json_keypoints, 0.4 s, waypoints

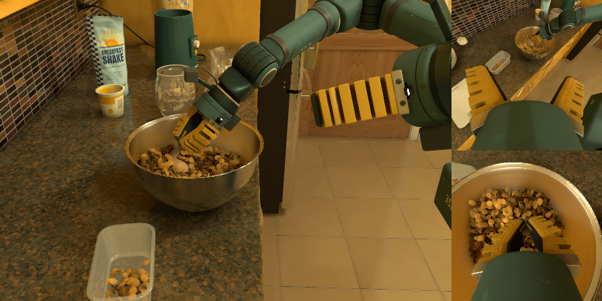R 677 -190 116, 67 28 -68, 47 -87 10, 1. L 447 138 340, 60 -65 -46, -77 -63 -10, 87. Camera 563 569 520, 4 -87 -49, -100 -4 -1
{"right": {"points": [595.8, -223.7, 198.0, 671.6, -180.7, 114.8, 681.5, -199.1, 117.0]}, "left": {"points": [375.1, 216.3, 395.6, 405.6, 104.1, 334.4, 487.9, 171.5, 345.3]}}

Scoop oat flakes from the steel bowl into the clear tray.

{"right": {"points": [571.7, -224.1, 196.5, 669.5, -177.0, 144.3, 677.3, -195.3, 146.4]}, "left": {"points": [375.1, 216.1, 395.5, 405.6, 103.8, 334.2, 488.0, 171.4, 345.2]}}
